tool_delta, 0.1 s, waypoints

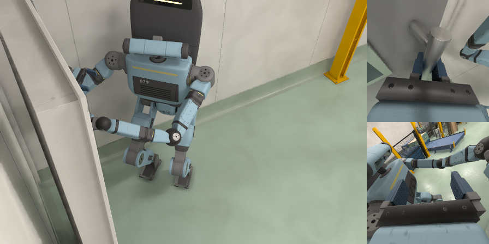R -474 1370 1610, 96 7 -27, -28 27 -92, 94. L -542 1496 1411, -93 26 24, 25 0 97, 22. Camera 2693, 1 72 69, 100 -2 0

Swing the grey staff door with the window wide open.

R500500501501499501500 L478554420499500500478
